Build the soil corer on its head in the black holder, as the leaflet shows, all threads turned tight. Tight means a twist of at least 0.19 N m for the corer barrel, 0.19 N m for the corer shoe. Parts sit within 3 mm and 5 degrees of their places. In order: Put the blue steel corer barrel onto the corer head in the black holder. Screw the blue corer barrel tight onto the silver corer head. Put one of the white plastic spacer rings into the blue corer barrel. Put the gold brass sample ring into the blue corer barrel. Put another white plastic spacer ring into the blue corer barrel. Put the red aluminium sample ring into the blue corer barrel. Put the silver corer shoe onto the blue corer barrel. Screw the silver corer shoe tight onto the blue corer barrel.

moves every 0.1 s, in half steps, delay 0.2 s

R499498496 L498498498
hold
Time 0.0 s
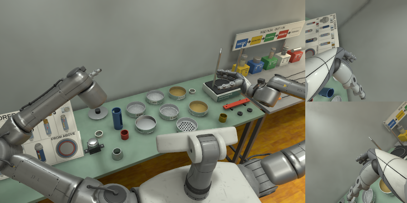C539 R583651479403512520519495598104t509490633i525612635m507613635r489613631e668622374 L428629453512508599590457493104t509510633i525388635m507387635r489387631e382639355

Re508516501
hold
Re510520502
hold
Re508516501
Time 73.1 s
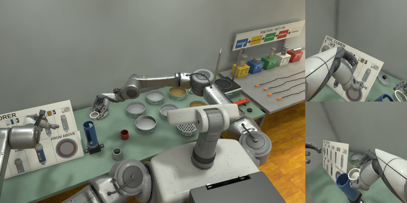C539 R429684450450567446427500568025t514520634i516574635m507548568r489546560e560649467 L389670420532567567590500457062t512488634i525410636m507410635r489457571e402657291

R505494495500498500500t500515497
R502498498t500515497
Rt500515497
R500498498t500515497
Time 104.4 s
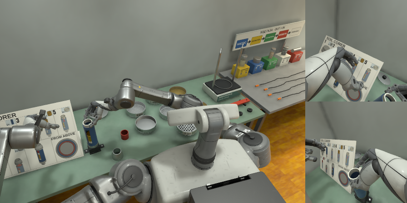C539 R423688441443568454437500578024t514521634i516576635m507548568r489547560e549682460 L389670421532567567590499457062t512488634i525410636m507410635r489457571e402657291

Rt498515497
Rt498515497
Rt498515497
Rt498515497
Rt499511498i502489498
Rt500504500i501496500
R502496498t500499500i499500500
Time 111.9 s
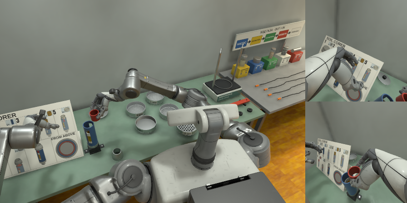C539 R432680446449575459437500578023t514524634i516579635m507549568r488546560e553674464 L389670421532567567590500457062t512488634i525410636m507410635r489457571e402656291

R501498496t500517496
R491500491504500499500t500517496
R480502483507500495500t500517496
R472502475508500491500t500517496
R470504471508500491500t500517496
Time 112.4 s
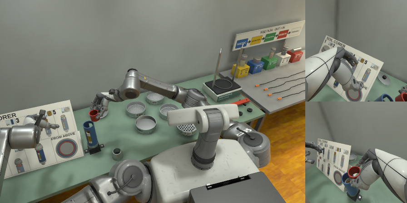C539 R430680445450577460437499578023t514524634i516579635m507549568r488546560e551673463 L389670421532567567590500457062t512488634i525410636m507410635r489457571e402657291

R476506476507500493500t500517496
R482508483t500517496
R491506491502500498500t500517496
R499506496t500517496
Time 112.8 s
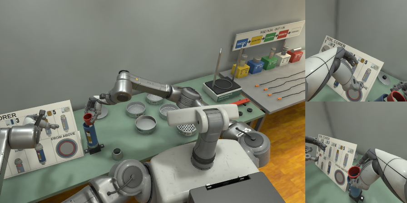C539 R424682441454581464437500578023t514524634i516579635m507549568r488546560e544669459 L389670421532567567590499457062t512488634i525410636m507410635r489457571e402656291

R501504496t500517496
R499502494499500504500t500517496
R501502496495500507500t500517496
R504504499492502511500t500517496
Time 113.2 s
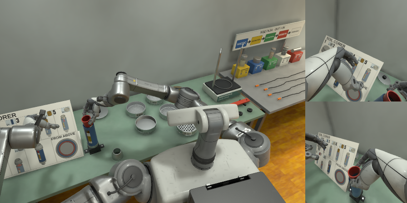C539 R423683440455582464437499578023t514524634i516579635m507549568r488546560e543669459 L389670421532567567590500457062t512488634i525410636m507410635r489457571e402656291

R508504503488502514500t500517496
R510506504487500518500t500517496
R508508503490498515500t500517496e514548498
R506510503492500509500t500517496
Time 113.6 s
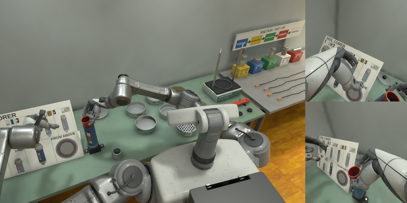C539 R423684440448575459438499578023t514524634i516579635m507549568r488546560e547676460 L389670421532567567590500457062t512488634i525410636m507410635r489457571e402656291

R504512501t500517496
R504510499500500500500t500517496
R502506498t500517496
Rt500517496
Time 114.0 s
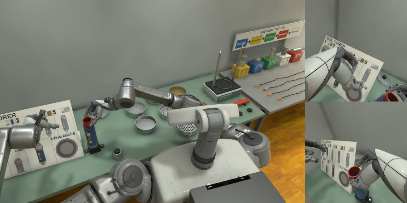C539 R423687440444570456438499578023t514524634i516579635m507549568r488546560e549682460 L389670421532567567590500457062t512488634i525410636m507410635r489457571e402656291

Rt500517496
Rt500517496
Rt500513497i502487497
Rt500504499i501495499
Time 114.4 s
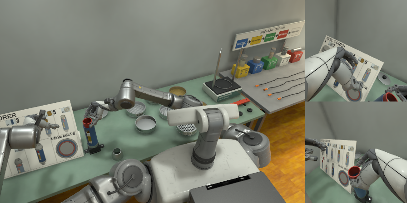C539 R423688440444570456438499578023t514524634i516579635m507549568r488546560e549682460 L389670421532567567590500457062t512488634i525410636m507410635r489457571e402656291

R502496498t500499500i500501500
hold
Ri500501500
Rt500499500i500501500
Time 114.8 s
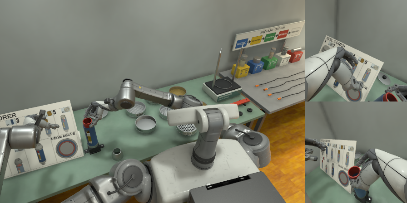C539 R423687440444570456438499578026t514522634i516580635m507549568r488546560e548682460 L389670421532567567590500457062t512488634i525410636m507410635r489457571e402656291

Rt500498500i500503500
Rt499493500i500506500m500499504r500499503
Rm500499506r500499506
Rm500500506
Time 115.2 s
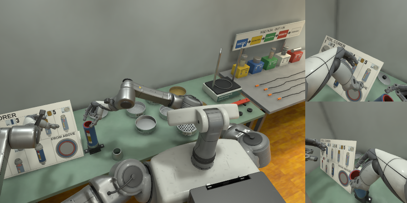C539 R423687440444570456438499578029t514521634i516582635m507549568r488546560e548682460 L389670421532567567590500457062t512488634i525410636m507410635r489457571e402656291

Rm500500507r501499506
Rm500500506r501499505
Rm500499505r500499504
hold
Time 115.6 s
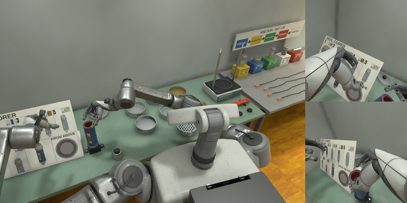C539 R423687440444570456438499578036t513515634i516587635m507548577r489545568e548682460 L389670421532567567590500457062t512488634i525410636m507410635r489457571e402656291

Rr500499501
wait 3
Re496502497 Le503470496
Le507448493
Le509442491
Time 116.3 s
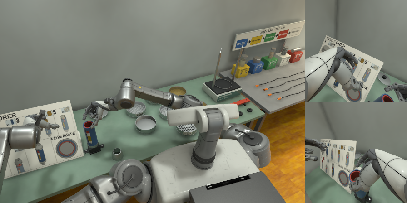C539 R423687440444570456438499578036t513515634i516587635m507547580r489543571e548682460 L389670421532567567590500457062t512488634i525410636m507410635r489457571e403654291

Le509446497
Le508450499
Le508454501
Le510452504
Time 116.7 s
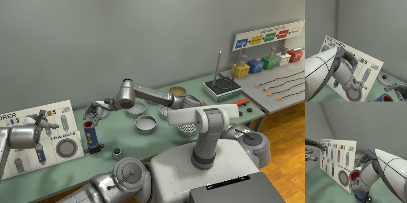C539 R423687440444570456437499578036t513515634i516587635m507547580r489543571e548682460 L389670421532567567590500457062t512488634i525410636m507410635r489457571e405643290

Le510454504
Le511452506
Le511454508
Le511456510
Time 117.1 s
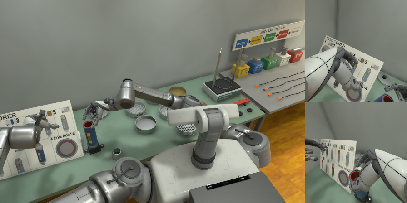C539 R423687440444570456437499578036t513515634i516587635m507547580r489543571e548682460 L389670421532567567590499457062t512488634i525410636m507410635r489457571e408633290

Le513456510
Le512458512
R506492501 L509502497500498502500t499503500i500496500m500497500e512460512
R511480506 L519508497495496503500t499507500i500493500m500493500e508466513
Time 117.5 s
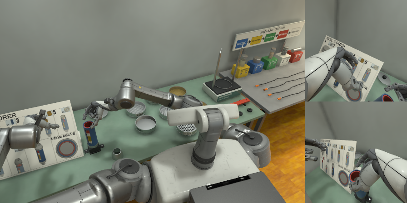C539 R423687440444570456437499578036t513515634i516587635m507547580r489543571e548682460 L389670421532567567590499457062t512488634i525410636m507410635r489457571e411623292

R524470512 L542520493489492504500t498510500i500490500m500490500
R542460519500502500500 L569534489481488507500t498511500i500490500m500489500
R568464521500506500500 L585544487474484510500t498511500i500490500m500490500
R592480523500510500500e577488535 L593550489470480511500t498510500i500491500m500490500
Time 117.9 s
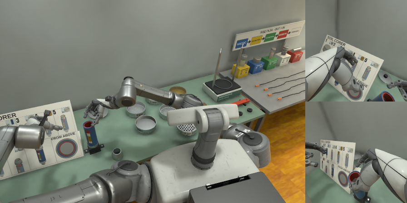C539 R426683442444570456438499578036t513515634i516587635m507547580r489543571e552679462 L394674420528571564592499461079t511496634i525401636m507401636r489457571e413615295

R604496523500512500500 L597554491468478511500t499508499i500492499m500491500
R608502523500514500500 L596556497466478509500i500495499
R594504521498512500500 L583550501470482507500
R565502512498508500500 L560534504479488507500
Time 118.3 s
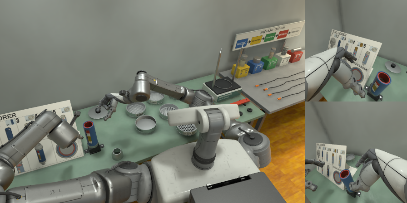C539 R445680447440570461444499583036t513515634i516587635m507547580r489543571e570679469 L413685417513585551597500475104t509509633i525389635m507388636r489457571e401620311

R546500505 L542524505483492503500e436596611
R540498504500504500500 L538520506486494502500e437648615
R539500506500504500500 L536524502486492500500e445696627
R539502508500504500500 L532524503486490498500e473642615
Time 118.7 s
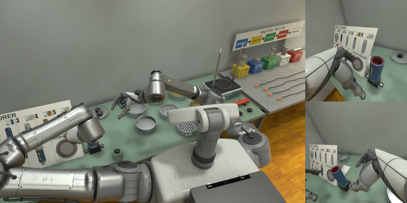C539 R458680451438569464449499586036t513515634i516587635m507547580r489543571e581680470 L424692418506592539599501483104t509510633i526387635m507387636r489457571e386640335

R541500507500504500500 L537524508486492500500e501536608
R549498508500506500500 L547522512485492504500e509464607
R551498508498506500500 L547522512485492504500e518440602
R549500510498506500500 L542522513484492501500e523444595
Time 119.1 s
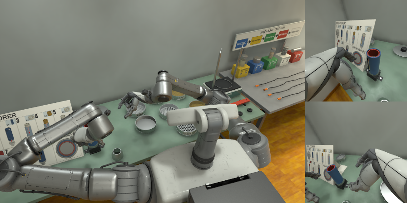C539 R466681452436569467453499588036t513515634i516587635m507547580r489543571e589681471 L431698419504595531599499490104t509510633i526387635m507387636r489457571e384653358

R551500510500506500500 L544526515482490499500e532456602
R575500514500510500500e570514493 L561540524476486500500e553468638
R598500520500512502500 L578552533469482501500e573484664
R612502524500514502500 L579556535469482501500e580490646
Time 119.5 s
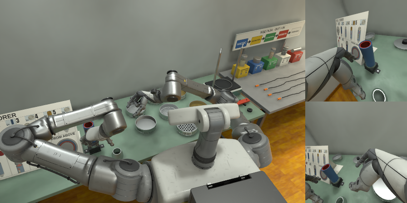C539 R477681455434569470457499590036t513515634i516587635m507547580r489543571e600682470 L440704422501598520600499497104t509510633i526387635m507387636r489457571e392644382

R612502522500514500500 L566554529476486500500e572490609
R608500519498514500500 L534544514486492498500e545488558
R606500519498512500500 L510532500e519488521
R606500521500512500500 L501516496500500498500e505494505
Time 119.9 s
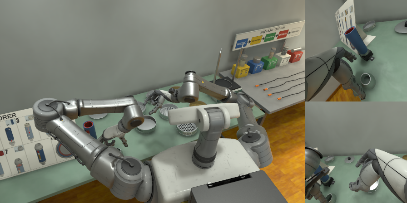C539 R500681461431568477467499594036t513515634i516587635m507547580r489543571e623683465 L455716428499600501600501509104t509510633i526387635m507387636r489457571e406641406

R604502521500514500500 L500504498e504498503
R598502520500512500500
R584502518500510500500
R561502514500508500500
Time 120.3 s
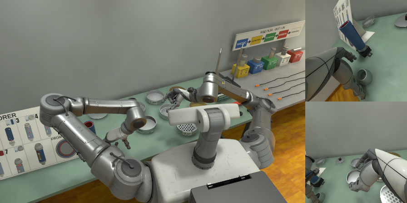C539 R523682465428568484477499597036t513515634i516587635m507547580r489543571e647682453 L455719428500600500600500510104t509510633i526387635m507387636r489457571e407640407

R537500508
R516498503500502500500
hold
hold
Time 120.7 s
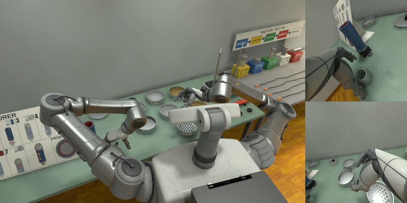C539 R534682468427568487481499598036t513515634i516587635m507547580r489543571e657680446 L455719428500600500600500509104t509510633i526387635m507387636r489457571e407640407

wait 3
R498498498 L498500498
R496498497
hold
hold
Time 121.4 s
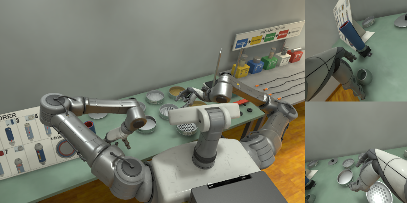C539 R534682468427568487482499598036t513515634i516587635m507547580r489543571e656680446 L455719428500600500600500509104t509510633i526387635m507387636r489457571e407640407

L500500498t500498501i500501501
L500508498t501494501i500506501m500504500
L500520498t501491501i500510501m500508500e509500509
L500534498t502490501i500509500m500510500e512496514
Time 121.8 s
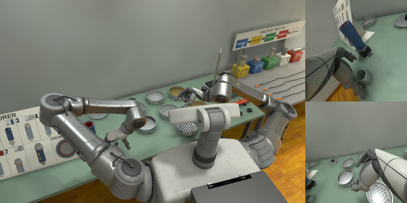C539 R534682468427568487482499598036t513515634i516587635m507547580r489543571e656680447 L455720428500600500600500509103t509508633i525390636m507388636r489457571e407640407

L500540498t501493500m500510500e516496517
L498540498i500505499m500510500e516498517
L498534498i500507500m500511500e510506514
L500526498t498513498i500510500m500511500e506512511
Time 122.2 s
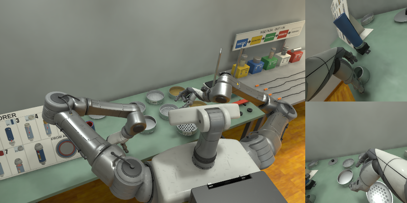C539 R534682468427568487482499598036t513515634i516587635m507547580r489543571e656680447 L455728428500600500600500509080t511497636i525401636m507401636r489457571e410640410

L501518496i500510500m500511500
Li500510500m500511500
Li500510500m500511500
Li500510500m500501500
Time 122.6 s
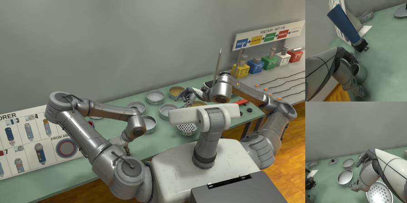C539 R534682468427568487482499598036t513515634i516587635m507547580r489543571e656680447 L455733428500600500600500509079t509509633i525413636m507415636r489457571e411642412

Li500511499
Lt500494501i500502499m500503499
Lt500486503i500503499m500508498r500500499
Lt500479503i499505498m500511497r500500497
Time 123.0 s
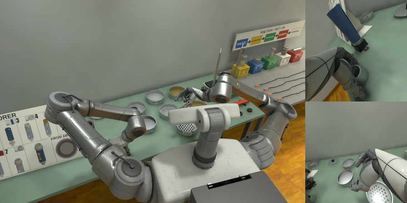C539 R534682468427568487482499598036t513515634i516587635m507547580r489543571e656680447 L455733428500600500600500509072t509508633i526423635m507418636r489457571e411642412

Lt500476502i499509498m500511497r500500497
Lt500482500r500500497
Lt499484499i499508498m499508498r500500497
Lt499485500r500500497
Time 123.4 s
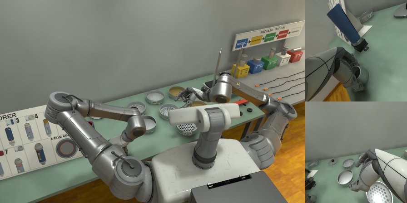C539 R534682468427568487482499598036t513515634i516587635m507547580r489543571e656680447 L455733428500600500600500509052t511494636i525425634m507426634r489457568e411642412

L500496498t499485500r500499497
L498486498t499483500i499508499m500508498r500499497
L498472500500496500500t499483499r500499497
R501498496 L497456504500482500500t499483500r500499497e500468490
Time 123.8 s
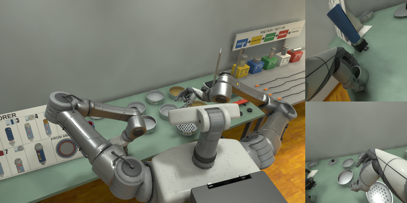C539 R534682468427568487482499598036t513515634i516587635m507547580r489543571e656680447 L455732428500600500600500509052t511495636i525426634m506427634r489456564e411641412

L494444509500462500500t499483499i500509498m500509497e508452491
L491444517500438500500t499482499r500499499e504462490
L488452522500418500500t499482499i499509498r500499499e496484489
L486458526500406498500t499481499i499510498m500510497e492500489
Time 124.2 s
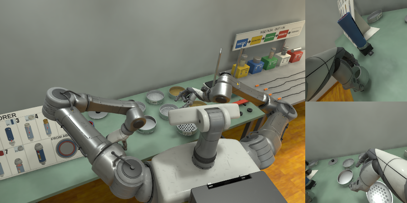C539 R534682468427568487482499598036t513515634i516587635m507547580r489543571e656680446 L454722430500600500594500535052t511495635i526426635m507427634r489455561e411633409

L486458526500406498500t499480499e488502486
L486456526502406500500t499480499e484502483
L486456524502406500500t500479499e483502479
L486456524502408500500t500479499e481502477
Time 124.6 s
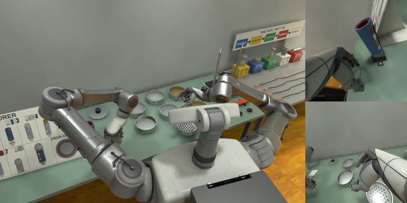C539 R534682468427568487482499598036t513515634i516587635m507547580r489543571e656680447 L451713436500600500549500587051t511495635i526427635m507428634r489454560e408633406

L484458524502408498500t500479499e478502472
L484458524502406498500t500479499e477500468
L486458524502406500500t500479499e477496464
L486456524502406500500t500479499e478496462
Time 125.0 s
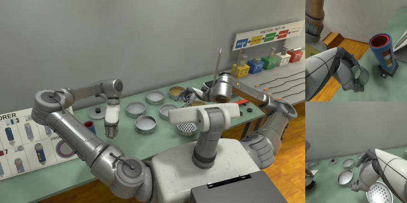C539 R534682468427568487482499598036t513515634i516587635m507547580r489543571e656680446 L448704442499600501482499598051t511495635i526427635m507428634r489454560e404632400

R500498498 L488456524502408500500t500479499e473500455
L486458524502408500500t500479499
L484460522502406500500t500479499
L483460518502406500500t500479499
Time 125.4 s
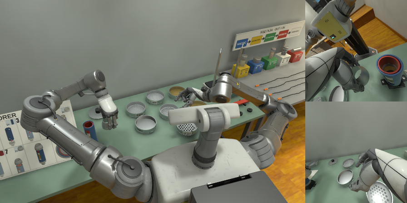C539 R534682468427568487482499598036t513515634i516587635m507547580r489543571e656680446 L445695447498600500424499564051t511495635i526427635m507428634r489454560e398632390

L478460509502406500500t500479499
L474464498502408500500t500479499
L469468491502408500500t500479499
L468472485502414502500t500479499i498510497
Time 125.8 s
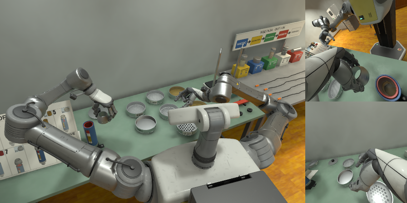C539 R534682468427568487482499598036t513515634i516587635m507547580r489543571e656680446 L440688450498600498400498500051t511495635i526427635m507428634r489454560e392629374

L470476483502424502500t500479499m499510496
L478482486502444500500t501479499e497488441
L487488492502466500500t501479499
Lt501478500
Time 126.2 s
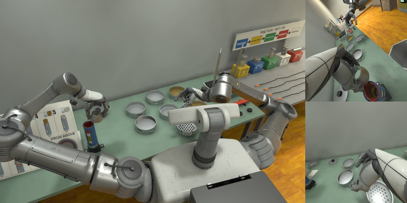C539 R534682468427568487482499598036t513515634i516587635m507547580r489543571e656680447 L434683448499600498415498448051t511495635i525428635m507428634r489454560e390626356

L500496498500496500500t501478500
Lt501478500
L503496496t501478500
Lt501478499
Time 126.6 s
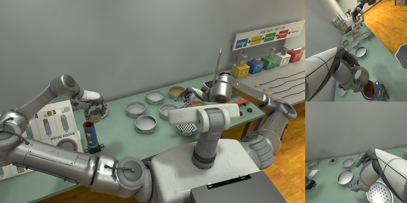C539 R534682468427568487482499598036t513515634i516587635m507547580r489543571e656680447 L433683447499600498419498442051t511496635i525428635m507428634r489454560e390626354

Lt501478499
Lt501478499
L504496499t501478499
Lt501478499
Lt501478499
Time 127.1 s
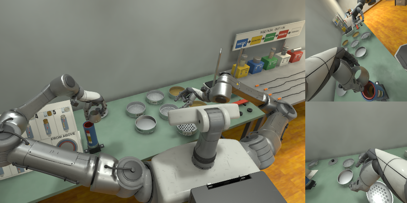C539 R534682468427568487482499598036t513515634i516587635m507547580r489543571e656680447 L433683447499600498418498442051t511495635i525428635m507428634r489454560e390626354

Lt501478499
Lt501478499
L497498495500500502500t501478499
L491500492497500504500t501478499
L484502487493500507500t501478499
L479506482490500513500t501478499
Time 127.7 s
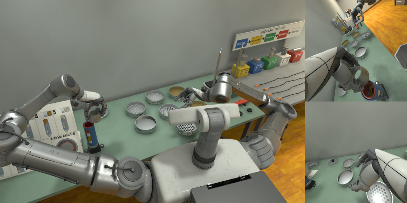C539 R534682468427568487482499598036t513515634i516587635m507547580r489543571e656680447 L432683447498600497418496442051t511495635i525428635m507428634r489454560e390626354

L479508482492500513500t501478499
L484508485494500509500t501478499
L489506490t500478499
L495504493t500478499
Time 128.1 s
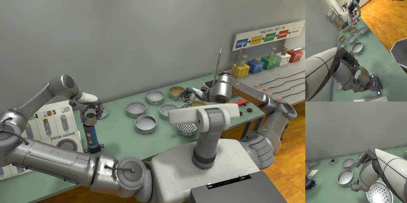C539 R534682468427568487482499598036t513515634i516587635m507547580r489543571e656680447 L428685443490599492419487443051t511495635i525427635m507428634r489454560e390626353

L497502495t500478499
L495500493t500478499
L493500493502500498500t500478499
L493498493505500493500t500478499
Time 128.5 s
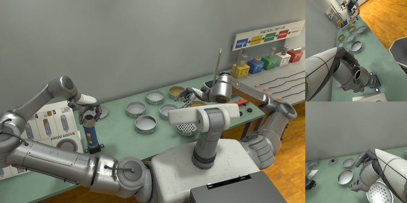C539 R534682468427568487482499598036t513515634i516587635m507547580r489543571e656680447 L426686442490599491419487443051t511495635i525427635m507428634r489454560e390626352

L495498493508500489500t500478499m500510496
L495500493508500487500t500478499
L495500493510500487500t500478499
L497502495508500489500t500478499
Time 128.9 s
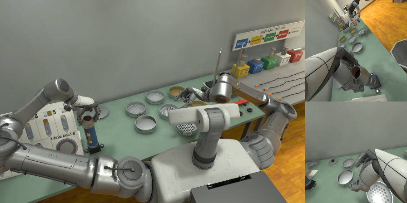C539 R534682468427568487482499598036t513515634i516587635m507547580r489543571e656680447 L425687442497600496418495442051t511495635i525427635m507428634r489454560e389628348

L498502498505500493500t500478499
L502502498t500478499m499511496
Lt500478499
L502500498500500502500t500478499
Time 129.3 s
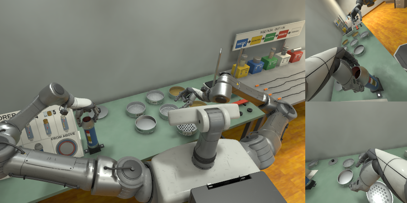C539 R534682468427568487482499598036t513515634i516587635m507547580r489543571e656680447 L425688441503600500418502442051t511495635i525427635m507428634r489454560e388630346

Lt500478499
Lt500478499
Lt500478499
L502498498500500502500t500478499
L502498498501500504500t500478499
